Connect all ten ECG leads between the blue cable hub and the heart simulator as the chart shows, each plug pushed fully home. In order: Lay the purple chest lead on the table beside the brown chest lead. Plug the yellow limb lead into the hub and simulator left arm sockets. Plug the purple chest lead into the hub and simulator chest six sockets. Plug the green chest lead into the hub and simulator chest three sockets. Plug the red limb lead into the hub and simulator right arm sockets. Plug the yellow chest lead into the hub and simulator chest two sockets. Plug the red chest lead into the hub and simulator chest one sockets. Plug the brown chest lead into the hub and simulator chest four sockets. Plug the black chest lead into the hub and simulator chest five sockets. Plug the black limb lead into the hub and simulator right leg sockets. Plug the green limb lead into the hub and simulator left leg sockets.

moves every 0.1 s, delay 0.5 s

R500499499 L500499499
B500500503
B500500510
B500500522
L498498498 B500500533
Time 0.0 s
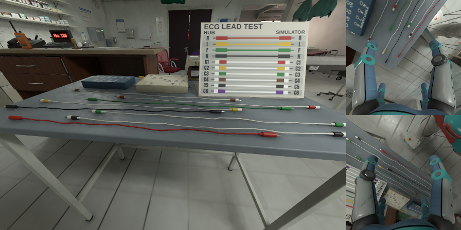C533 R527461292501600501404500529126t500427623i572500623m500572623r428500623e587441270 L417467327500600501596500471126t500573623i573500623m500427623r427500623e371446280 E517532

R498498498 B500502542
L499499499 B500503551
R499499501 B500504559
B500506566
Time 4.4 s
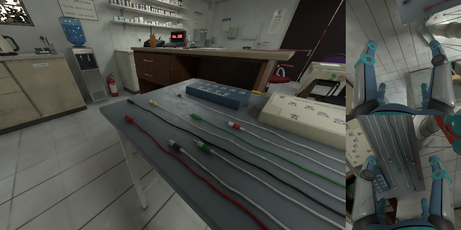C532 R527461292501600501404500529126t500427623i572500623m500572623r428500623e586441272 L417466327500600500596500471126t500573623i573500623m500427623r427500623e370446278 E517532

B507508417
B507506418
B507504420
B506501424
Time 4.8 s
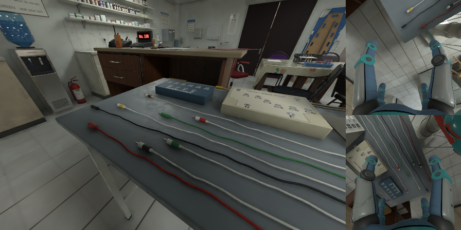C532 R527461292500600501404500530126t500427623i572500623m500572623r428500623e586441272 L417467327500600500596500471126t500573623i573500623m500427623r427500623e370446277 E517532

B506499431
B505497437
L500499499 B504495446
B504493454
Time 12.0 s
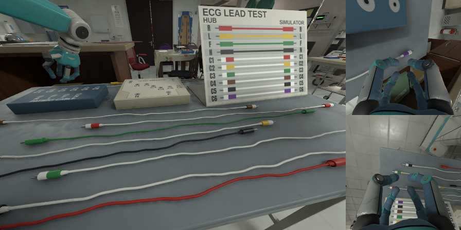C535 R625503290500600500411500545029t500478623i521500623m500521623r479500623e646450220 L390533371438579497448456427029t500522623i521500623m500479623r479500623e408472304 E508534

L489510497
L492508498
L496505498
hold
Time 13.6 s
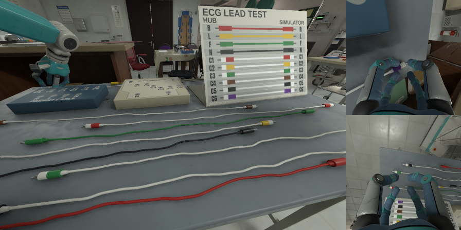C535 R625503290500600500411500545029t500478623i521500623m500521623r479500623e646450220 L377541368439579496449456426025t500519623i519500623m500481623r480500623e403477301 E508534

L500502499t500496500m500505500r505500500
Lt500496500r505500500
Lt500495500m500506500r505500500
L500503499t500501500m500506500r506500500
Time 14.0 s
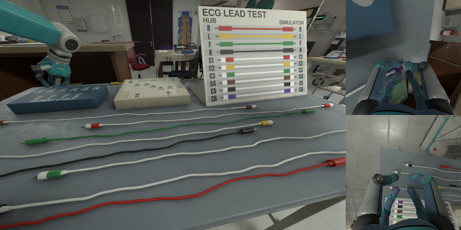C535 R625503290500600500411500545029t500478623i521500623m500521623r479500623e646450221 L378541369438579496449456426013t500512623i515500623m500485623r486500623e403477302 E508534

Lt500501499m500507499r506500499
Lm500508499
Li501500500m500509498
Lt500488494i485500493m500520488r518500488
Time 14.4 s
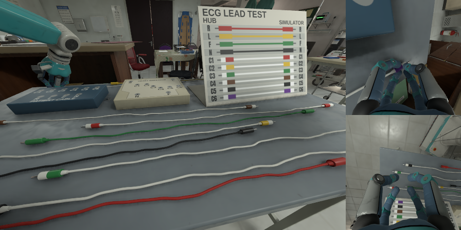C535 R625503290500600500411500545029t500478623i521500623m500521623r479500623e646450221 L378541369438579496449456426007t500508623i516500623m500487624r491500624e403477302 E508534

Lt500477485i470500480m500533472r532500473
Lt500475482i467500476m500536467r534500469
Lt500480486i473500482m500530475r525500478
Lt500484490i478500487m500524482r520500485
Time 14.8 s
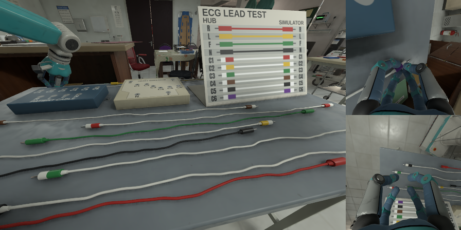C535 R625503290500600500411500545029t500478623i521500623m500521623r479500623e646450221 L378541369438579496449456426006t500509623i517500623m500489625r494500624e404478302 E508534

L500505499t500488493i484500492m500518488r514500490
Lt500493496i491500496m500512493r508500495
Lt500495497i494500497m500510494r505500497
hold
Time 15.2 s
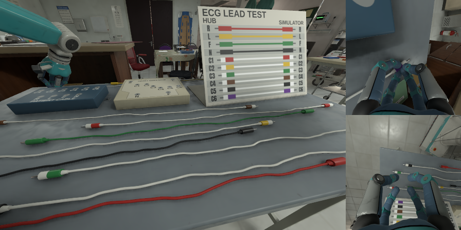C535 R625503290499600500411500545029t500478623i521500623m500521623r479500623e646450221 L378541369438578496449456426002t500507622i515500622m500492624r499500621e404478302 E508534

hold
L499505499
L499506499m500510495
hold
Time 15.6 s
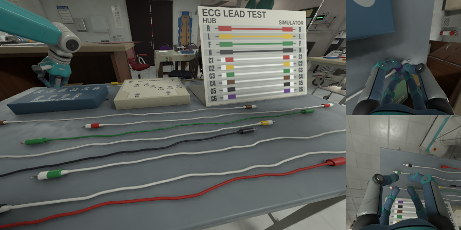C535 R625503290499600500411500545029t500478623i521500623m500521623r479500623e646450221 L378541369438578496449456426003t500508623i516500622m500491624r499500621e404478302 E508534

hold
L500506499
L500507499
hold
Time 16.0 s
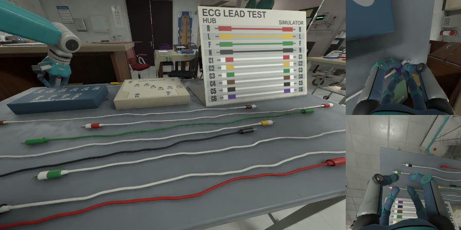C535 R625503290499600500411500545029t500478623i521500623m500521623r479500623e646450221 L378541369438578496449456426004t500509623i516500622m500491624r499500621e404478302 E508534

hold
L500505499t500497499i496500499m500505498r503500499
L500503499t500500501i499500500m500501500r501500500
L500502499t500502500i501500500m500499500r498500500
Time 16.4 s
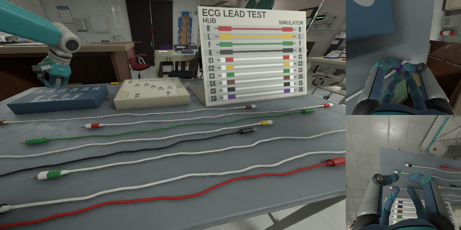C535 R625503290499600500411500545029t500478623i521500623m500521623r479500623e646450221 L378541369438578496449456426004t500509623i516500622m500491624r498500621e404478302 E508534

L500500499t500503499i503500500m500497499r497500499
L500498499t500503499i504500500m500496499r496500499
L502495500t500499500i499500500m500500499r501500500
L509488502t500507500i509500501m500490500r488500501
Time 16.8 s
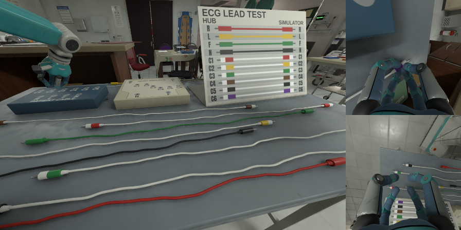C535 R625503290499600500411500545029t500478623i521500623m500521623r479500623e646450221 L378541369438578496449456426005t500509623i517500622m500490624r498500622e404478302 E508534

L518480505t500509500i511500501m500489500r485500501e510486505
L525478507i509500501m500491500r485500501e515488507
L527480508i502500500m500496500
L518489504i497500500r495500501
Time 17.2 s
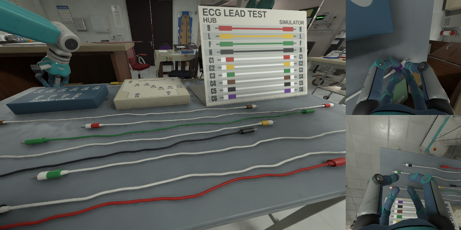C535 R625503290500600500411500545029t500478623i521500623m500521623r479500623e646449220 L378541368438579496449456426011t500513623i519500622m500488623r495500621e403477302 E508534

L506495501i494500500
Li494500500
hold
L498499499500499500500
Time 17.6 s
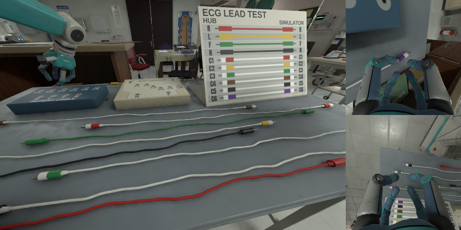C535 R625503290500600500411500545029t500478623i521500623m500521623r479500623e646449220 L386534371438579496449456426028t500521623i528500623m500479623r482500622e407473303 E508534

L485506495500493500500
L471513491500487500500
L471515491500489500500
L481513493
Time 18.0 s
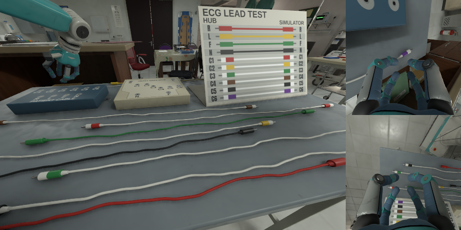C535 R625503290500600500411500545029t500478623i521500623m500521623r479500623e646450220 L389532372438579496449456426029t500521623i523500623m500479623r479500623e410473304 E508534

L490509495
L495506497t500499500i499500500m500501500r501500500
L499504499t500495500i496500500m500505500r504500500
L503503500
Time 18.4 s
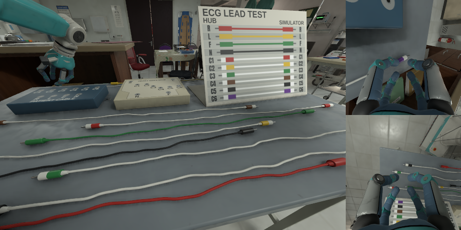C535 R625503290500600500411500545029t500478623i521500623m500521623r479500623e646450220 L382536370440579488458456421029t500521623i521500623m500479623r479500623e413477305 E508534

L503503500t500495500i496500500m500504500r505500500
Lt500495500i497500501m500503501r505500500
L501502499t500495500i502500501m500498501r505500500
L500502499t500495500r505500500
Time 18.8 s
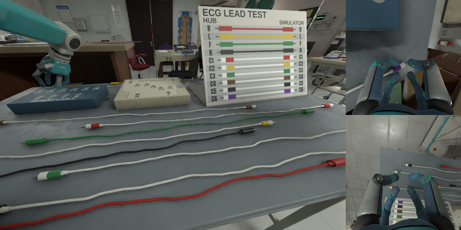C535 R625503290500600500411500545029t500478623i521500623m500521623r479500623e646450220 L378541368440579488459456420027t500521623i521500623m500480623r479500623e413481304 E508534

Lt500495500r505500500
Lt500495500r505500500
L500503499t500495500r505500500
Lt500495500r505500500
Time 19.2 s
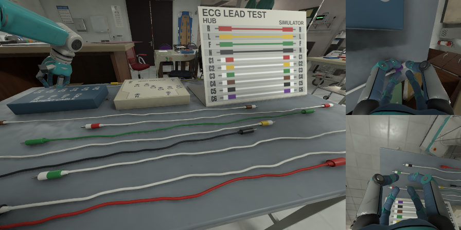C535 R625503290500600500411500545029t500478623i521500623m500521623r479500623e646450221 L378541369440579488460456420015t500514623i516500623m500485623r485500623e416483305 E508534

Lt500500499r506500500
Lt500497498i499500500m500501500r505500498
Lt500485490i482500490m500518490r521500485
Lt500475481i469500477m500531477r533500469
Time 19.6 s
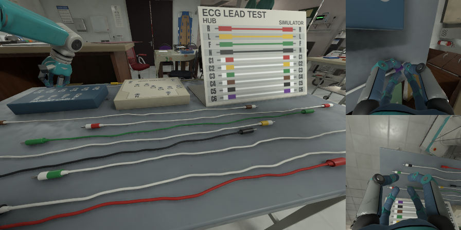C535 R625503290500600500411500545029t500478623i521500623m500521623r479500623e646450221 L378541369440579488460456420010t500508623i516500622m500485622r490500623e416483305 E508534

L500503499t500471475i464500468m500536468r537500460
Lt500472476i465500469m500535469
Lr535500462
L501499499
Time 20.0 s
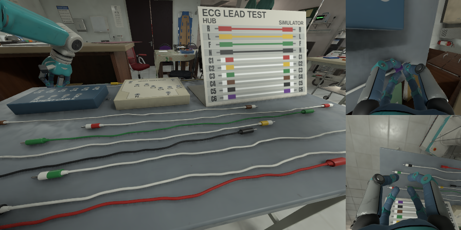C535 R625503290500600500411500545029t500478623i521500623m500521623r479500623e646450221 L378541369440579488460456420009t500507623i515500622m500485622r493500624e416483305 E508534

L501493500
L502480503t500474478
L503465506t500477482i469500475m500531475r532500469
L503465507t500482487i474500482m500526482r527500477e520490506
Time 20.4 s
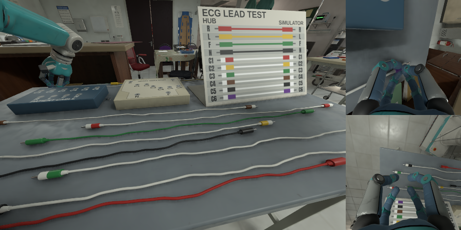C535 R625503290500600500411500545029t500478623i521500623m500521623r479500623e646450221 L378541369439578488460456420003t500504621i513500621m500488621r495500622e417483305 E508534

L502477505e527498505
L502490502m500526481r528500476e516501503
hold
L499498499
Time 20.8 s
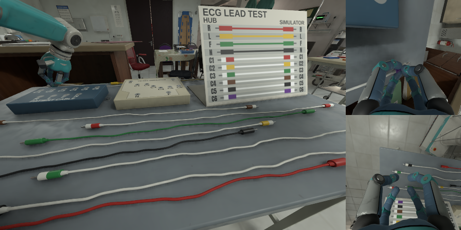C535 R625503290500600500411500545029t500478623i521500623m500521623r479500623e646450220 L379536370440579488459456420002t500503621i513500621m500488621r495500622e415480305 E508534

hold
hold
hold
L500498499
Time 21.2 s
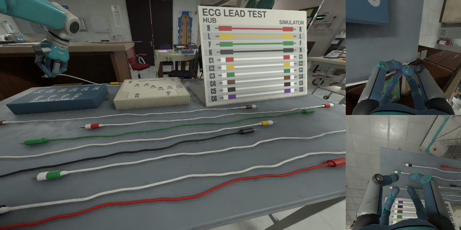C535 R625503290500600500411500545029t500478623i521500623m500521623r479500623e646449220 L380528371440579488459456420002t500503621i513500621m500488621r494500622e422478306 E508534

L501497500e496496499
L502492500501501501500e475485497
L502487497502501502500e462478494
L503484496502502502500e469479493
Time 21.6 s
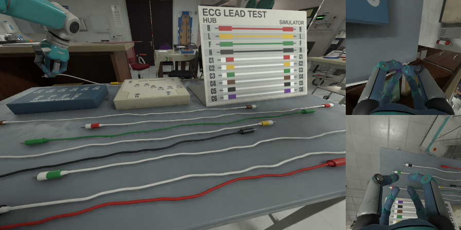C535 R625503290500600500411500545029t500478623i521500623m500521623r479500623e646449220 L380528372440579488459456420002t500503621i513500621m500488621r494500622e422478306 E508534

L506477495503503504500
L509467493504505507500
R500498499 L512455491505507509500e475463488
L515447489506508511500e481459486
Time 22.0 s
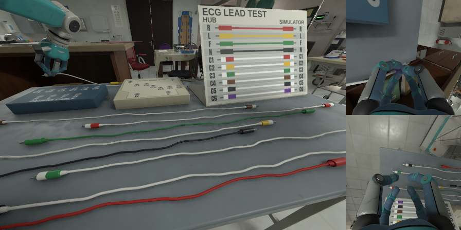C535 R625503290499600500411500545029t500478623i521500623m500521623r479500623e646450220 L380527371439578489459456420002t500503621i513500621m500488621r494500622e417475306 E508534

L519443491508509511500
L520442494508509512500
L521442496508510513500
L521443497508510513500t500481486i473500480m500528479r530500474
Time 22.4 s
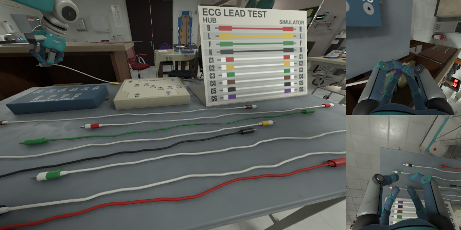C535 R625503290500600499411500545029t500478623i521500623m500521623r479500623e646450220 L383516369432573496458457420002t500503621i513500621m500488621r494500622e404464302 E508534

L522442497508510512500t500482487i474500482m500526481r528500476e504473493
L522443498508509512500e506474493
L522443499508510513500e507476493
L522444500508510513500e508478493
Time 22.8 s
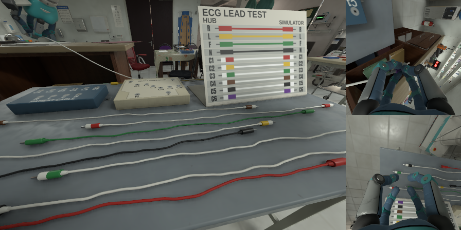C535 R625503290500600500411500545029t500478623i521500623m500521623r479500623e646450220 L390492366421560514455459421002t500503621i513500621m500488621r494500622e397449297 E508534

L522443500509510513500e509478493
L523443500509509512500e510479493
L523443500508509512500e510480493
L522444500507509512500e510481493
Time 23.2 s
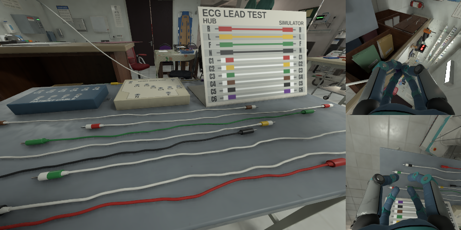C535 R625504290500600500411500545029t500478623i521500623m500521623r479500623e646450220 L400467366415541533451460423002t500503621i513500621m500488621r494500622e398437293 E508534

L523443500508509513500e511481492
L523444500508508513500e512482492
L523444499507507512500e512482492
L523444499506507512500e513483492
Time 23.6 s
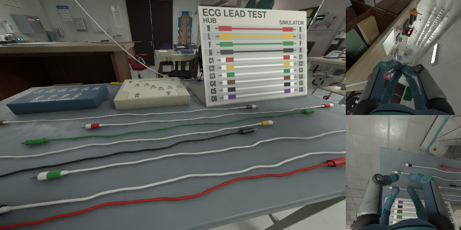C535 R625503290500600500411500545029t500478623i521500623m500521623r479500623e646450220 L409443366415520549447460425002t500503621i513500621m500488621r494500622e402428290 E508534

L523444498506507512500e514484492
L524445498506506512500e515485492
L524445498506505511500e518485493
L524445497506504511500
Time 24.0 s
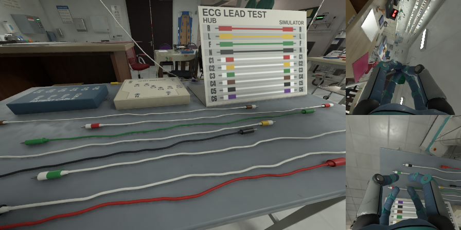C535 R625503290500600500411500545029t500478623i521500623m500521623r479500623e646450220 L419419367420498561445459427002t500503621i513500621m500488621r494500622e407420287 E508534

L525444496505503511500
L526445495505502511500
L528446493504502511500
L529448490504501510500t500480484i471499478m500529477r531500472
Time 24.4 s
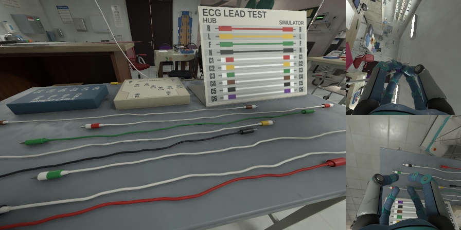C535 R625503290500600500411500545029t500478623i521500623m500521623r479500623e646450220 L430395366428480567446455428002t500503621i513500621m500488621r494500622e413412283 E508534

L531450484504500510500t500482487i474499482m499526481r528500476
L533453479503499510500
L535458473503499509500
L536464468503500508500
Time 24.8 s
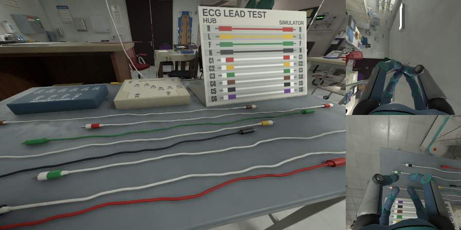C535 R625503290500600500411500545029t500478623i521500623m500521623r479500623e646450220 L441371365435464567451453427002t500503621i513500621m500488621r494500622e423407281 E508534

L537470462502501508500
L536477458502501508500
L537483455503503507500e507485477
L536488453502504506500e504485475
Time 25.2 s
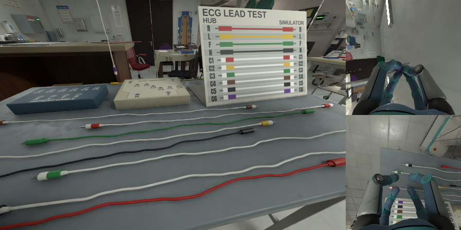C535 R625503290500600500411500545029t500478623i521500623m500521623r479500623e646450220 L455351357441452565458450424002t500503621i513500621m500488621r494500622e435403278 E508534

L538492454502506506500e504488477
L542495457501509506500e507491480
L545497462501511505500e510493483
L549498465501514505500e512498491
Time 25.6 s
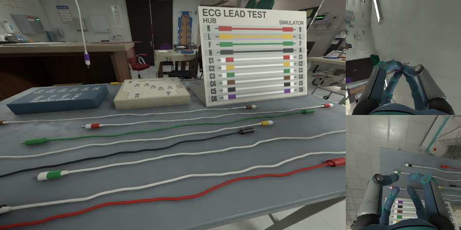C535 R625503290500600500411500545029t500478623i521500623m500521623r479500623e646450220 L471340341448443563464448423002t500503621i513500621m500488621r494500622e443399271 E508534

L551500470500517504500e512501497
L553503476500520504500e513502498
L554504481500523504500e513502498
L556506485499526504500e512504500
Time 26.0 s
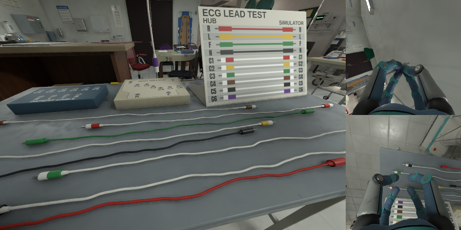C535 R625503290500600500411500545029t500478623i521500623m500521623r479500623e646450220 L489337322461437567460446426002t500503621i513500621m500488621r494500622e445393261 E508534

L555507489499528503500e511505504
L554508493499529503500e510507508
L552508497499529503500t500481486i473500480m500528479r530500474e510509511
L549507498499527503500t500479483i469500475m500531475r533500469e510510512
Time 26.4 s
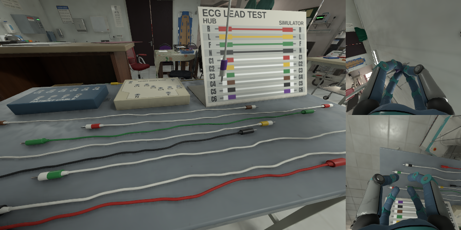C535 R625504290500600500411500545029t500478623i521500623m500521623r479500623e646450220 L512339310484435574445443439002t500503621i513500621m500488621r494500622e451393258 E508534

L545507498499525503500t500477480i467500471m500534470r535500464
L540506498499523502500t500476478i466500469m500535468r536500462
L536505498499521502500
L532505498499519502500t500476479
